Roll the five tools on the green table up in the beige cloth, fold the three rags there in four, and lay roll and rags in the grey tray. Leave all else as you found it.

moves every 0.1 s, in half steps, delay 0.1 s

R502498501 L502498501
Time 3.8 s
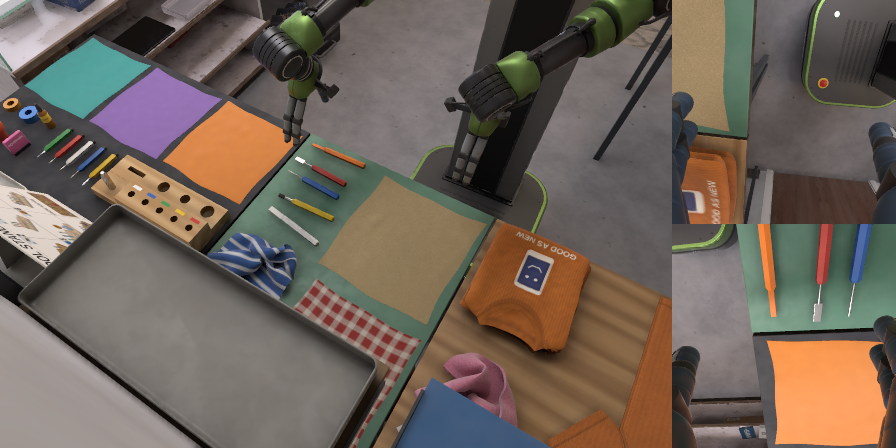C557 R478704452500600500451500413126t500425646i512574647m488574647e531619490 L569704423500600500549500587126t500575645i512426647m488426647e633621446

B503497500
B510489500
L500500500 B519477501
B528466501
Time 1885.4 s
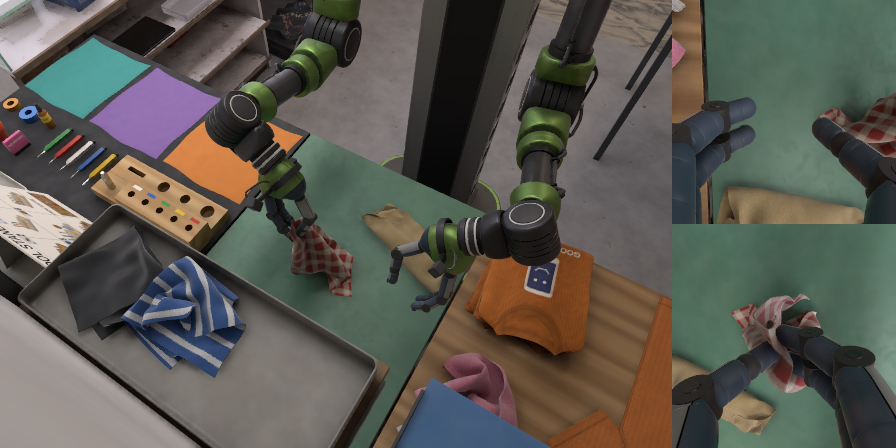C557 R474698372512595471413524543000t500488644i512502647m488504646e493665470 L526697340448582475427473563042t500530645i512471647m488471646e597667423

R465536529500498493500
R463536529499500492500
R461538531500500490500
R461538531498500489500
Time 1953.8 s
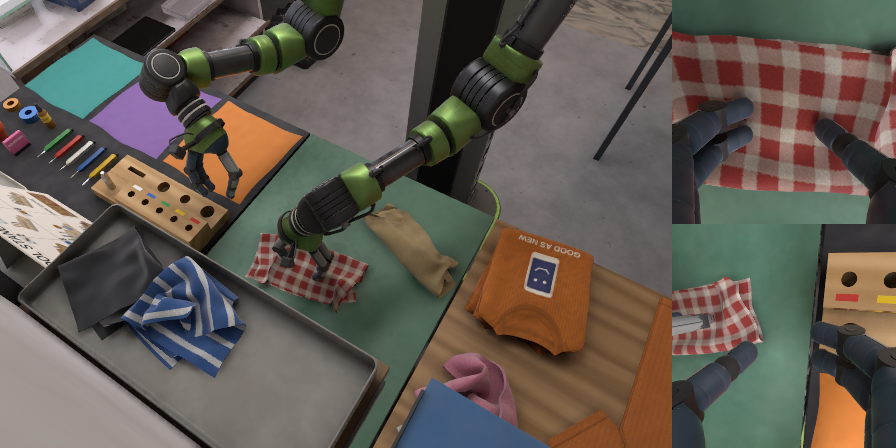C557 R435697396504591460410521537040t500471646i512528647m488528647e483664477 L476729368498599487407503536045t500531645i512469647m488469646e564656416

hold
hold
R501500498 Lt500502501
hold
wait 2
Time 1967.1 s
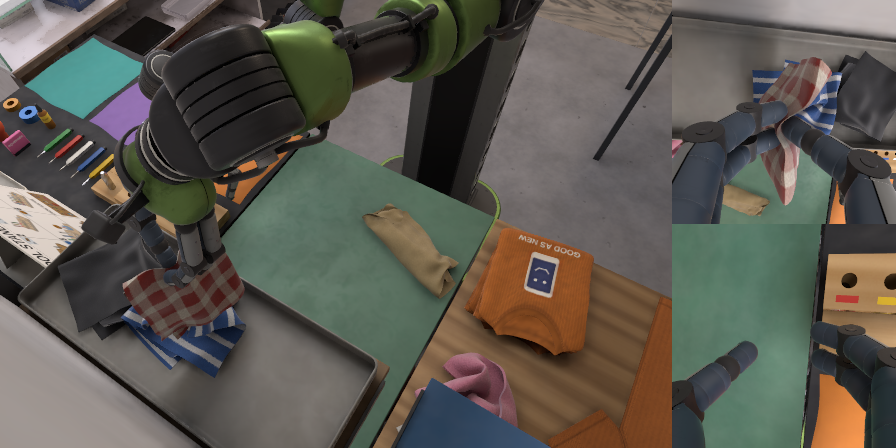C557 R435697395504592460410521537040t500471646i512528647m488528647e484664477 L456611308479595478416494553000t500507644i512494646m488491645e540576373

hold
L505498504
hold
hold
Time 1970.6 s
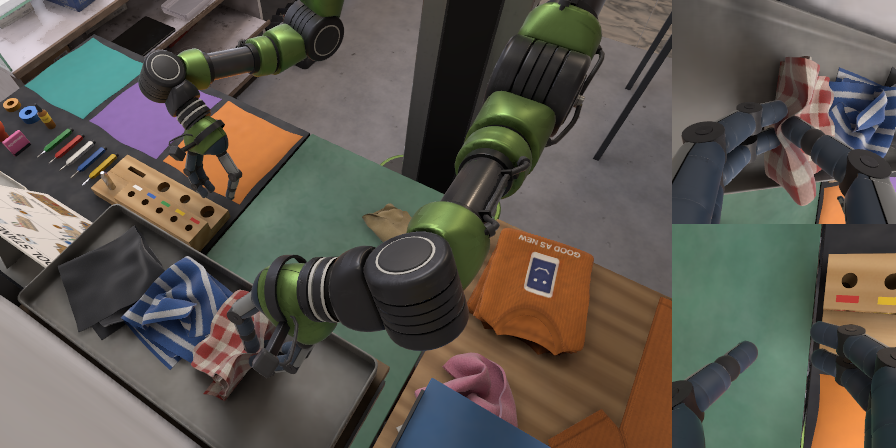C557 R435697395504592460410520537040t500471646i512528647m488528647e484664477 L475637293452587489420463548000t500507644i512494646m488492645e559606366

L535522487506500512500
L536522485506500512500
L538524486504500511500
L540524487504498511500
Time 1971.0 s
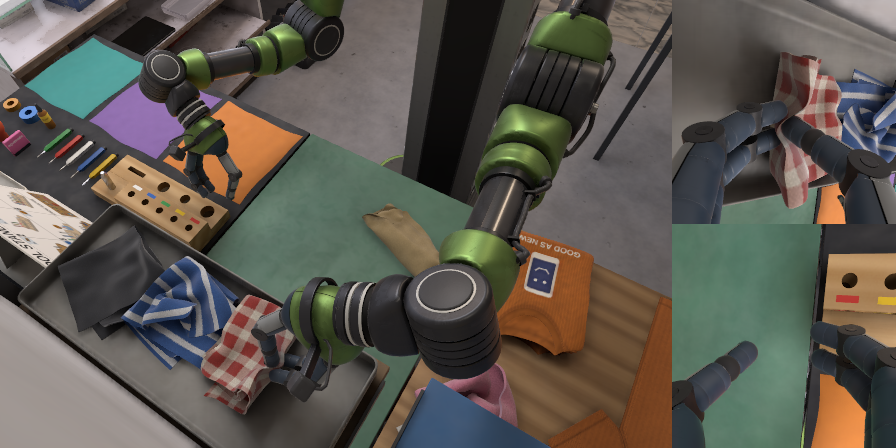C557 R435697395504592460410520537040t500471646i512528647m488528647e484664477 L482642290446584492423455546000t500507644i512494646m488492645e565610364

L538522489504500511500
L528514493504500508500
hold
hold
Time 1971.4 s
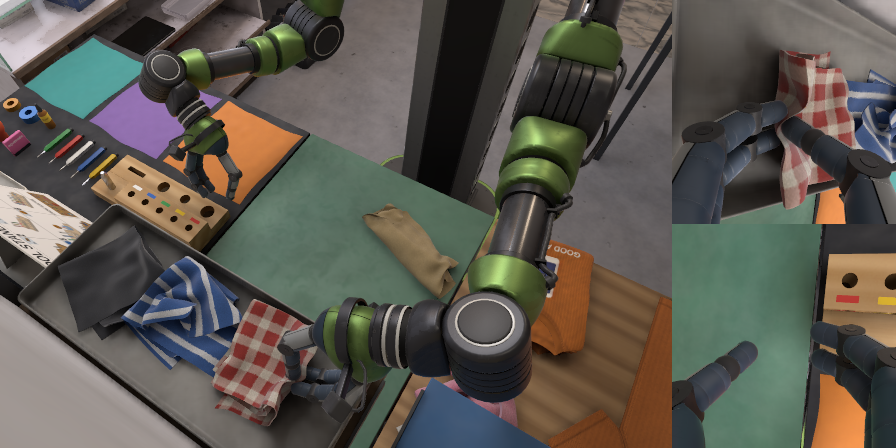C557 R435697395504592460410520537040t500471646i512528647m488528647e484664477 L486645288442581493426450544000t500507644i512494646m488492645e568611363

hold
hold
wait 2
L504496505
hold
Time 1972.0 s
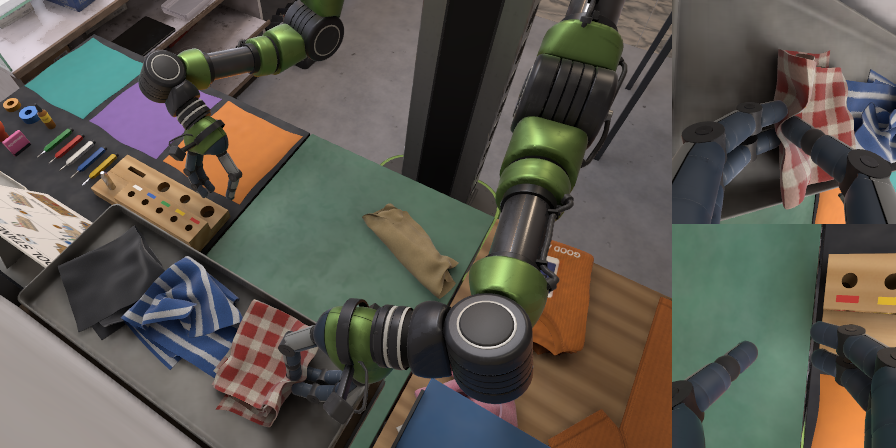C557 R435697395504592460410520537040t500471646i512528647m488528647e484664477 L486645288442581493425450544000t500507644i512494646m488492645e568611363

L504498505
hold
hold
L506496502499502504500
L510494497499504512500
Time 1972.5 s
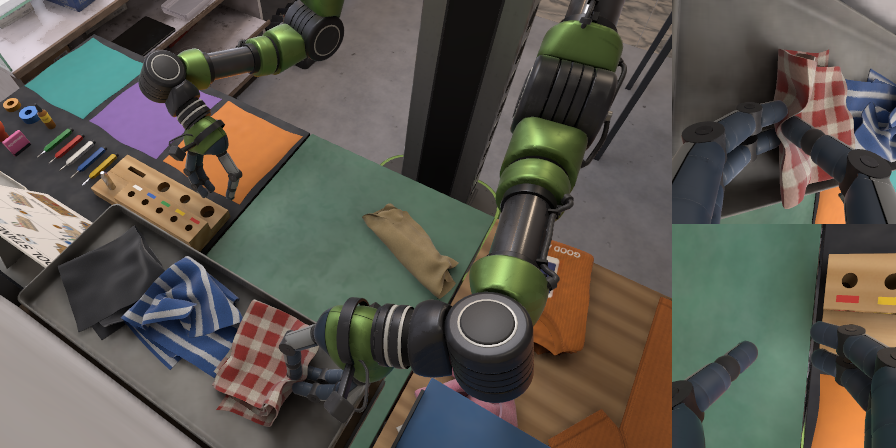C557 R435697395504592460410520537040t500471646i512528647m488528647e484664477 L486645288442581493426450544000t500507644i512494646m488492645e568612363

L514492495499504514500
L514492495499504514500
L514492495499506514500
L511492496499506514500
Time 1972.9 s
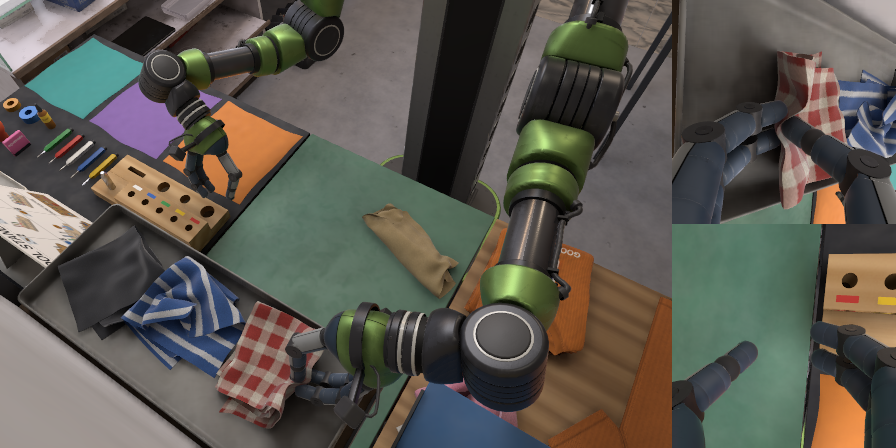C557 R435697395504592460410520537040t500471646i512528647m488528647e484664477 L488644287436576494431445546000t500507644i512494646m488492645e570610362

hold
hold
hold
hold
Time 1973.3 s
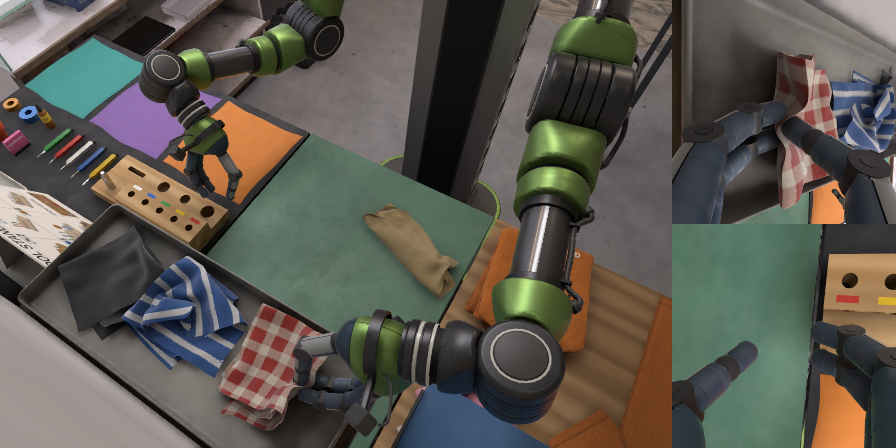C557 R435697395504592460410520537040t500471646i512528647m488528647e484664477 L489643286432573496435441548000t500507644i512494646m488492645e571608361

hold
Lt500488494m500507497
L501494506t500494497i500506497m500502498
L500494507t500506500i500494499m500494500
L498494509t500514501i500486500m500488501
L500494507t500516502i500485501m500487502
L500494507m500491502
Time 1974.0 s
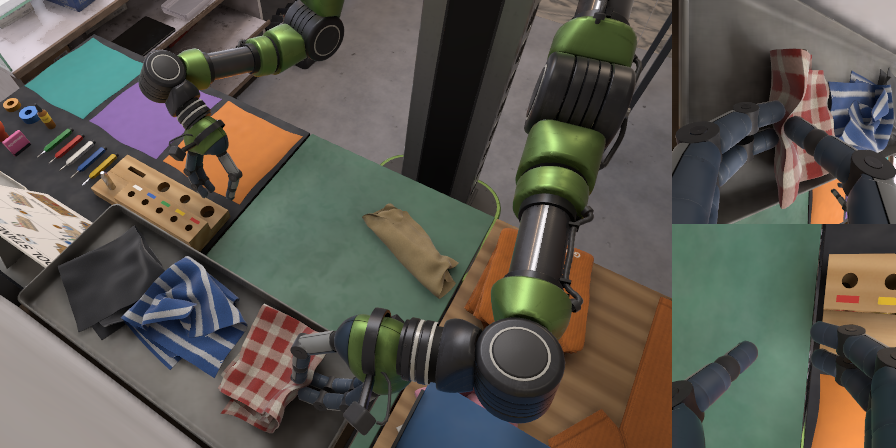C557 R435697395504592460410520537040t500471646i512528647m488528647e484664477 L488643287432573496435442548012t500515644i512487646m488485645e571609361

L500494507t500505501i500495501m500496501
Lt500501500
L500496507
L500496507
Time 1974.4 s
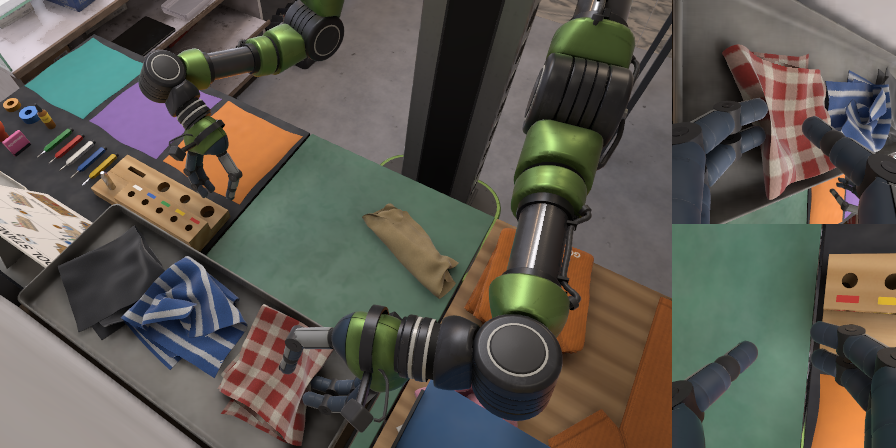C557 R435697395504592460410520537040t500471646i512528647m488528647e484664477 L488642287432573496435441548026t500523646i512479647m488479647e571609361

hold
L501496506
hold
hold
L519488502498500496500
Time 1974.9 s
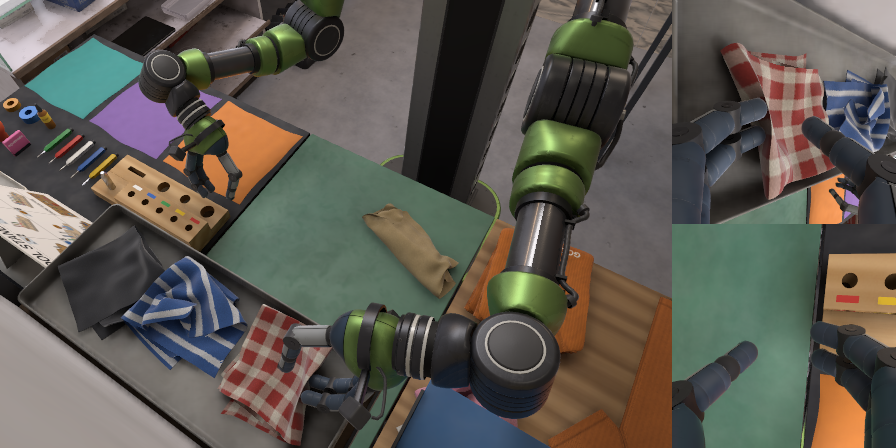C557 R435697395504592460410520537040t500471646i512528647m488528647e484664477 L487642287432573496435441548026t500522645i512479647m488479647e570609362

L533476500494498491500
L543468500491496488500
L540464503491496488500
L532466507492496487500
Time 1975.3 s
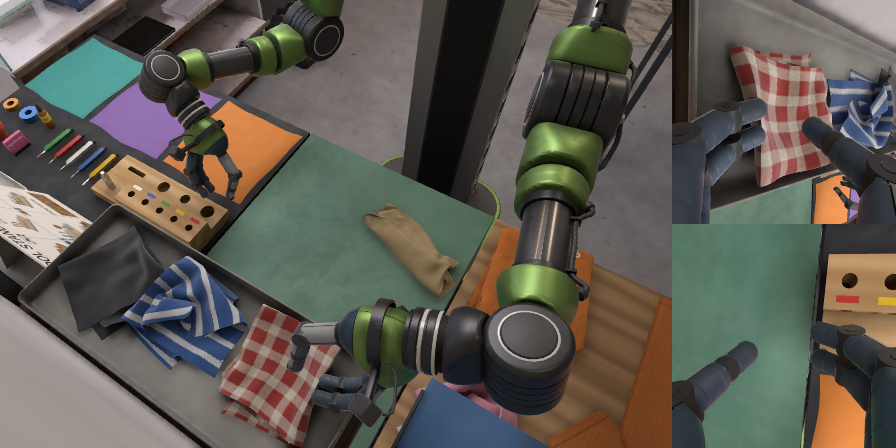C557 R435697395504592460410520537040t500471646i512528647m488528647e484664477 L492639287435576492431446549026t500522645i512479647m488479647e573615363

L523464510492496487500
L512464514491496486500
L504460521488498483500
L497458528487498480500
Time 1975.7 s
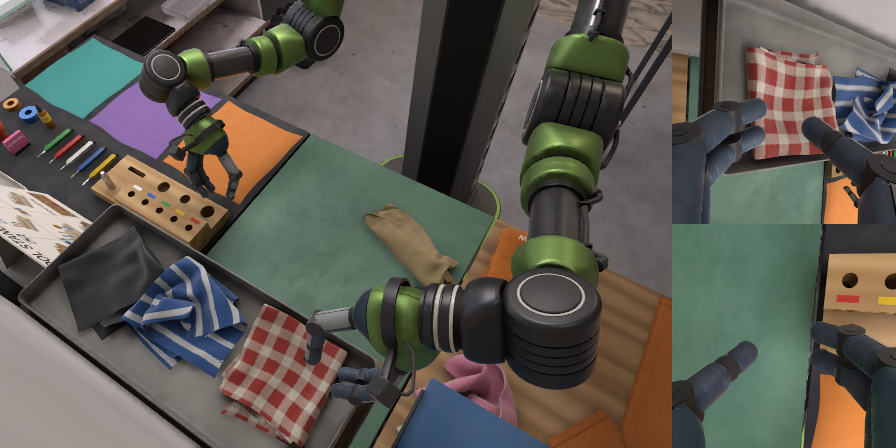C557 R435697395504592460410520537040t500471646i512528647m488528647e483664477 L496633288442580487426455550026t500522645i512479647m488479647e573618365

L491456531486498479500
L485458534486496479500
L479460534484498481500
L476466532486498482500
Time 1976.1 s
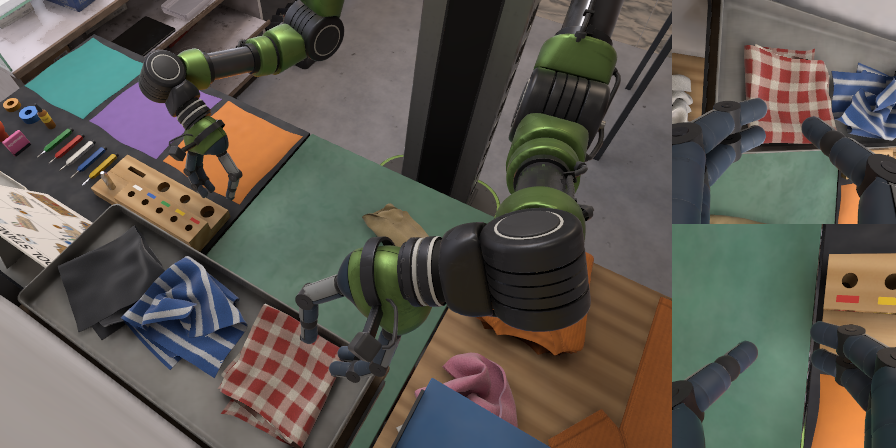C557 R435697395504592460410520537040t500471646i512528647m488528647e484664477 L494626293453585479420469552026t500522645i512479647m488479647e568619367

L473472529487498480500
L469480527488496483500
L468486526489496484500
L465492526490496487500
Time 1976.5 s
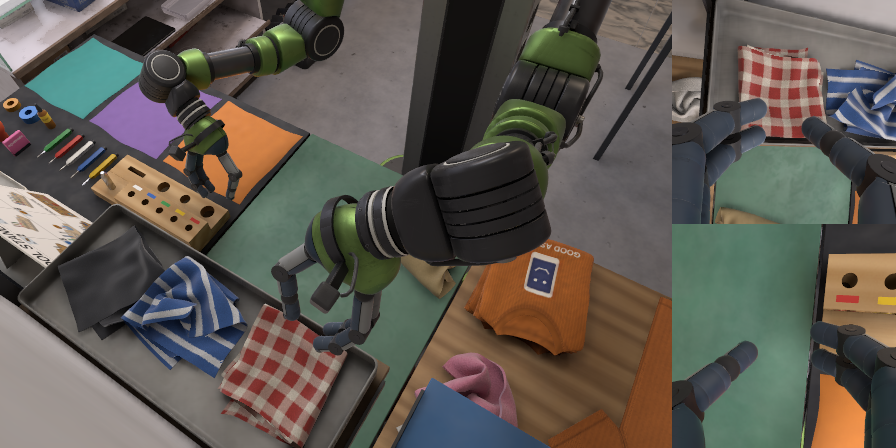C557 R435697395504592460410520537040t500471646i512528647m488528647e484664477 L490622297461588472417480553026t500522645i512479647m488479647e563618369

L461492525490498487500
L457494527490496487500
L457494527491496488500
L471498521493498492500
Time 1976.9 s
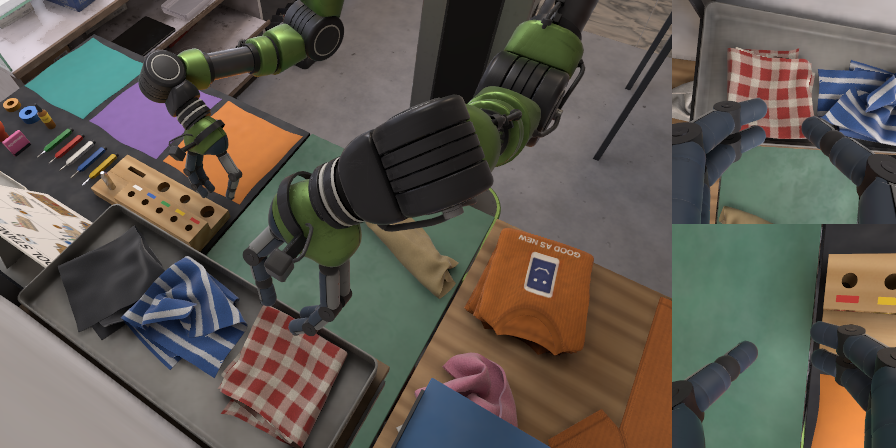C557 R435697395504592460410520537040t500471646i512528647m488528647e484664477 L482621301470589465415491551026t500522645i512479647m488479647e555617373

hold
L499498504
hold
hold
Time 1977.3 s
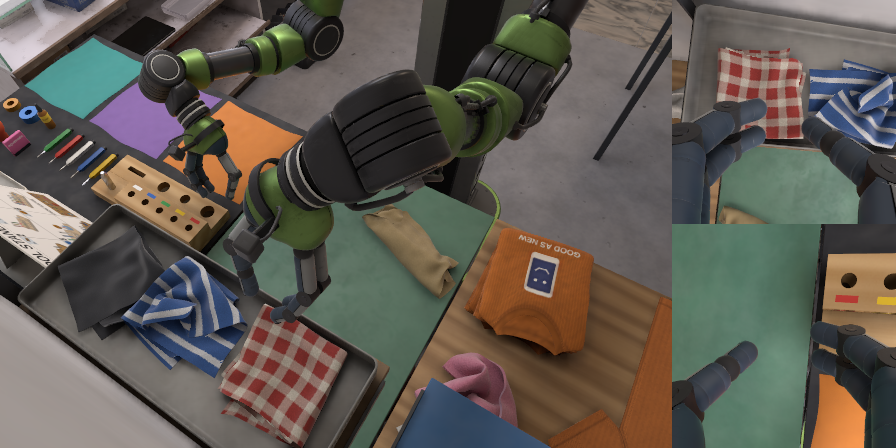C557 R435697395504592460410521537040t500471646i512528647m488528647e483664477 L479621303473589463414495551026t500522645i512479647m488479647e554617374

hold
hold
L503498500
hold
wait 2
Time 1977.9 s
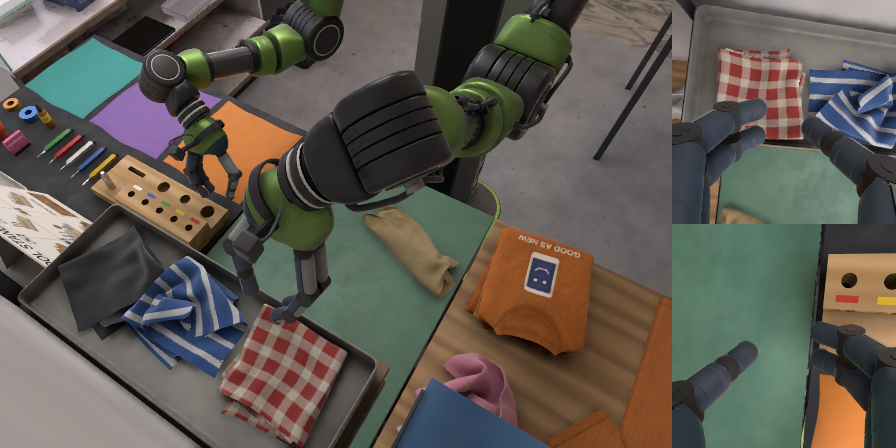C557 R435697395504592460410520537040t500471646i512528647m488528647e483664477 L479621303472589463414495551026t500522645i512479647m488479647e554616374

hold
L484508501502494501500t500504500i500496500m500496500
L467516497503490502500
L451522495506488502500
L449524494506486502500m500498500
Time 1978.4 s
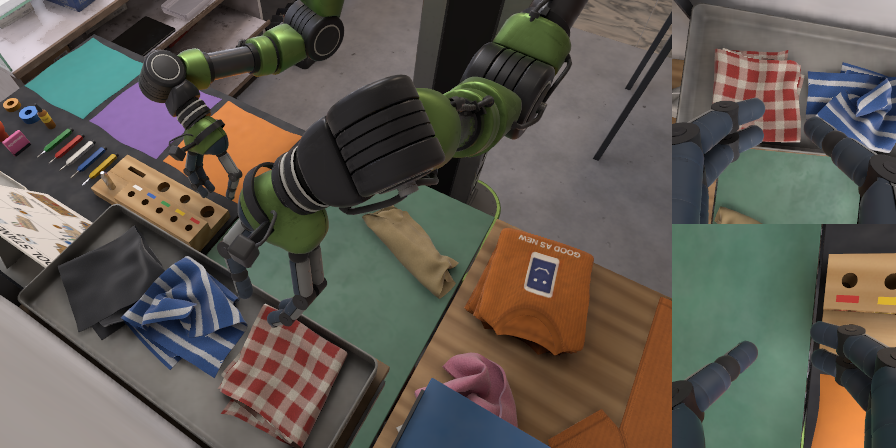C557 R435697395504592460410520537040t500471646i512528647m488528647e484664477 L476623302473589464413493548032t500525645i512476647m488476647e552615375

L452526497505486504500t500501500
L457528497503486502500
L460528497503486502500
L458530499503486502500
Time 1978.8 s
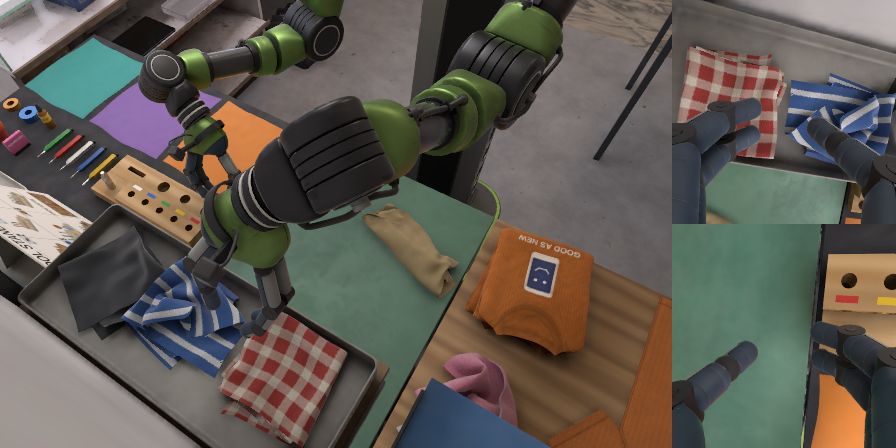C557 R434697395504592460410520537040t500471646i512528647m488528647e484664477 L468627301475590465409491541034t500526645i512475647m488475647e549612376

L458532499503486500500
L458534499500486493500
L458538499498486489500
L460538500497484488500
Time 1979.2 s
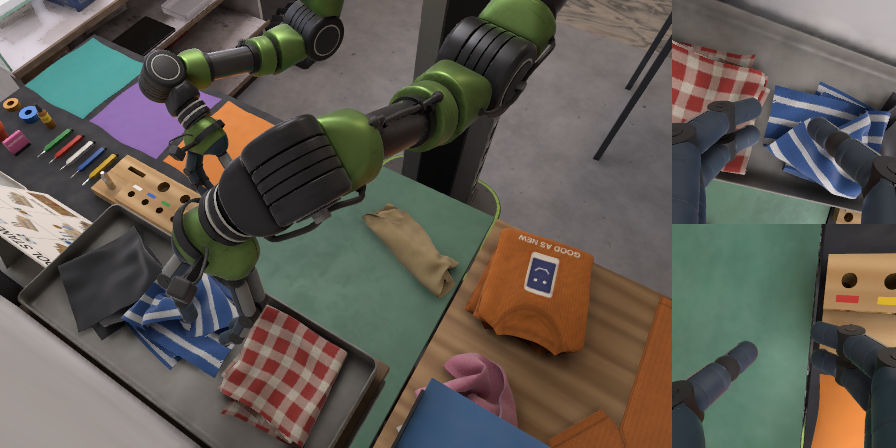C557 R435697395504592460410520538040t500471646i512528647m488528647e484664477 L459634300480591464406492532035t500527645i512475647m488475647e543604377

L469538501497484488500
L479536501498484489500
L490532503
L499530504
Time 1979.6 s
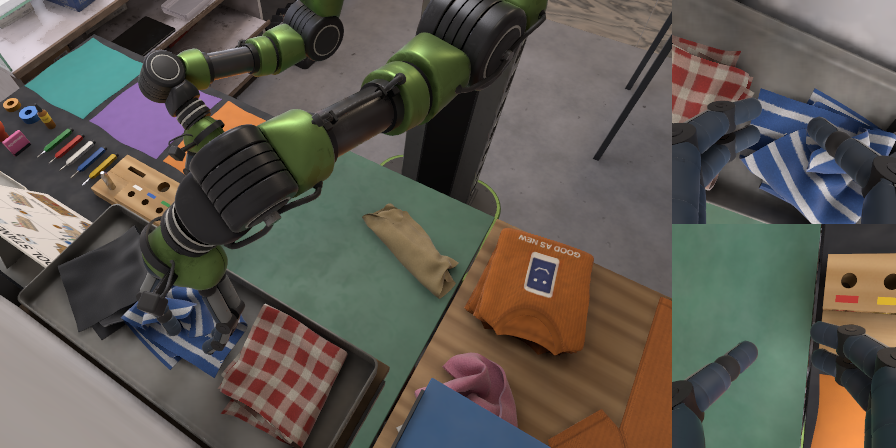C557 R434697395504592460410521537040t500471646i512528647m488528647e484664477 L453641300491592462403500523035t500527645i512475647m488475647e538591378

L506528505
L508526503
L508516503
hold
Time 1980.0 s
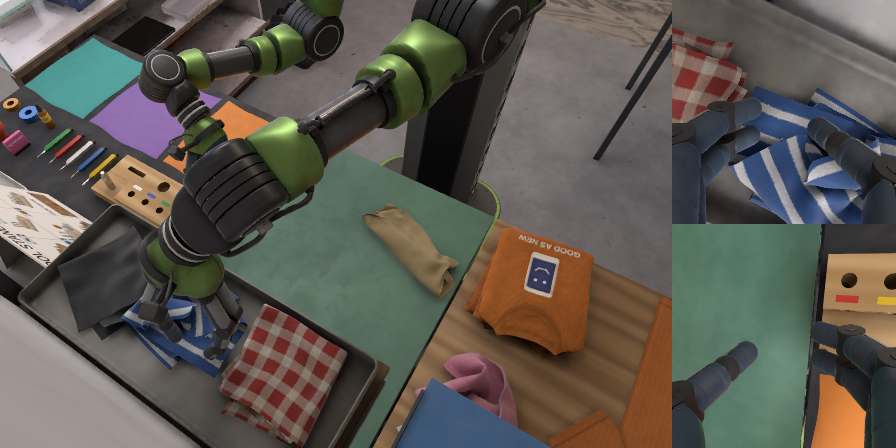C557 R435697395504592460410520537040t500471646i512528647m488528647e484664477 L453646300492592462403500522035t500527645i512475647m488475647e537590378

hold
hold
hold
L508504506498500499500
L507508508
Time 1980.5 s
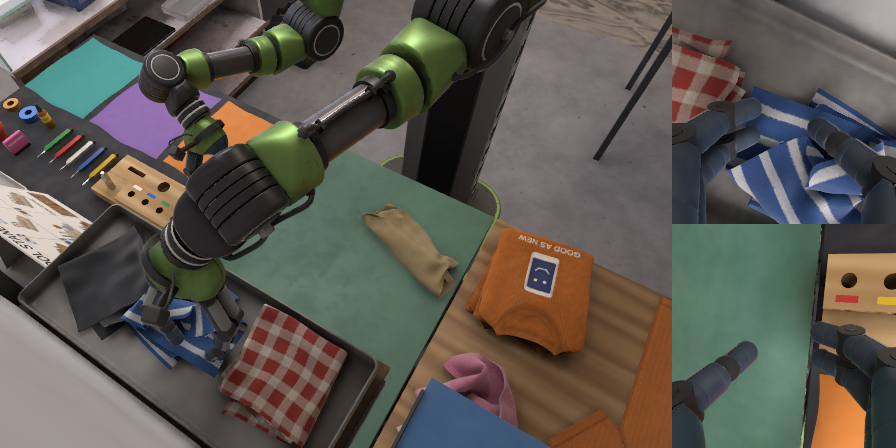C557 R435697395504592460410521537040t500471646i512528647m488528647e484664477 L453647300492592462403500522035t500527645i512475647m488475647e537590378

L504510508496500499500
L504510508
L504510508494498501500
L506510509
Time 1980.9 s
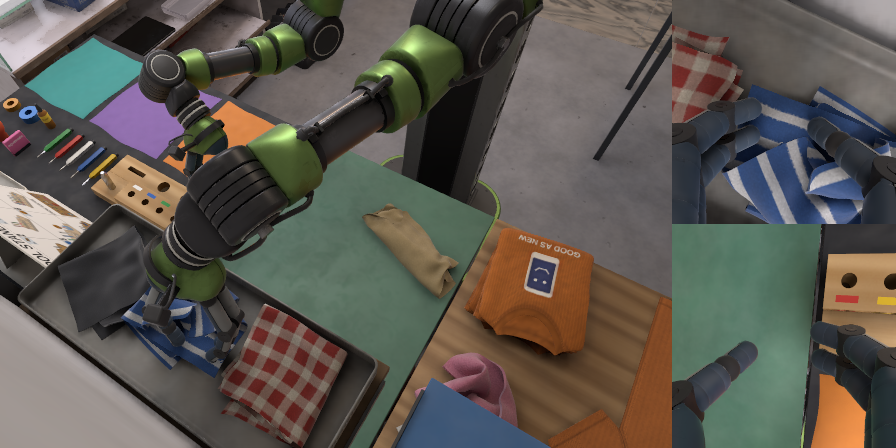C557 R434697395504592460410521537040t500471646i512528647m488528647e484664477 L453649300492591460402501522035t500527645i512475647m488475647e537594379

hold
L506502505
hold
hold
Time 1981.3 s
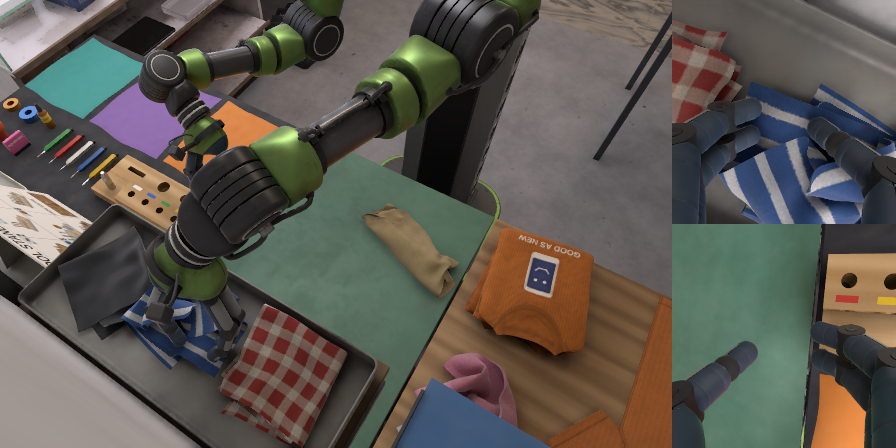C557 R435697395504592460410521537040t500471646i512528647m488528647e484664477 L453650301492591459402501521035t500527645i512475647m488475647e538598380

hold
hold
L505500504
L505502504
hold
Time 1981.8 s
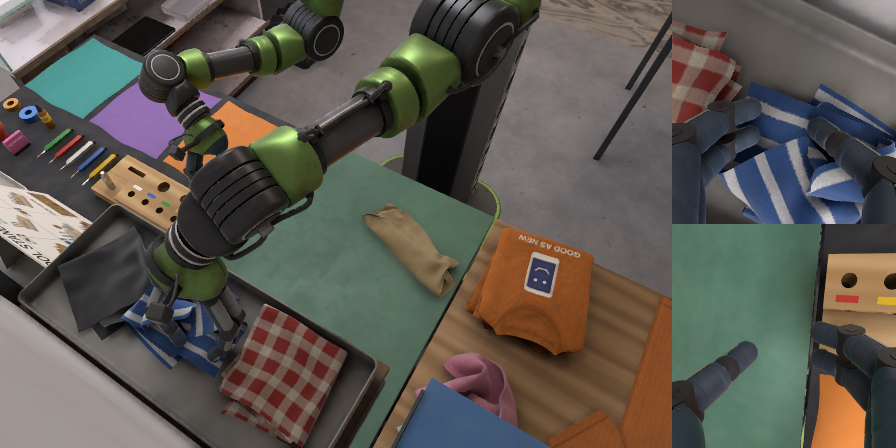C557 R435697395504592460410521537040t500471646i512528647m488528647e484664477 L453650301493591459402502521035t500527645i512475647m488475647e537596380

L505504504
hold
hold
hold
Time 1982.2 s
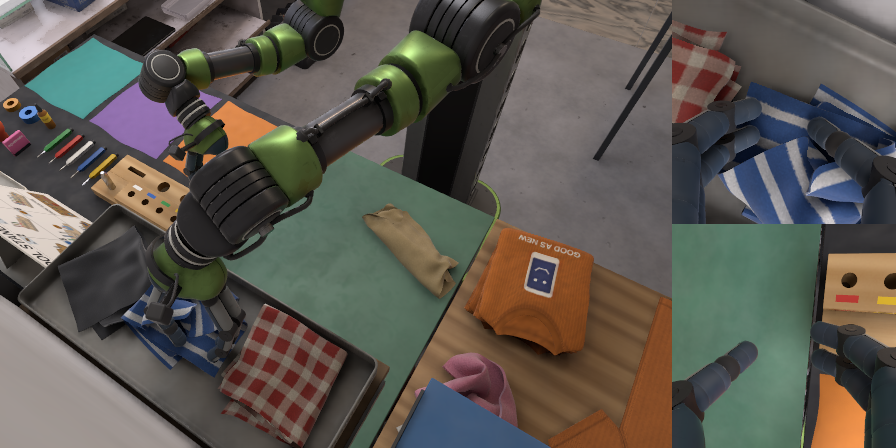C557 R435697395504592460410520537040t500471646i512528647m488528647e483664477 L453650301493591459402502521035t500527645i512475647m488474646e537596380

L506504505498498499500
L506504505496498495500
L504504505493496492500
L504504505493496492500
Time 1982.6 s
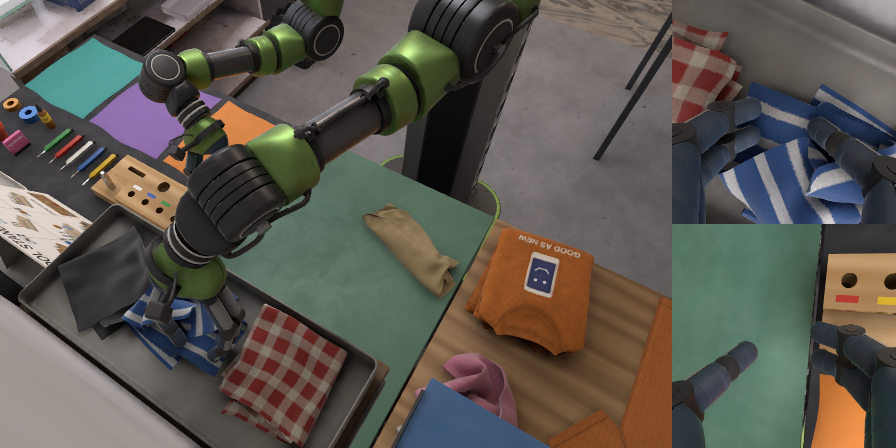C557 R435697395504592460410520537040t500471646i512528647m488528647e483664477 L453650301495590457402505520035t500527645i512475647m488475646e536594380

hold
hold
hold
Lt500497500i500505499m500504500
Lt500496501i500506500m500505500
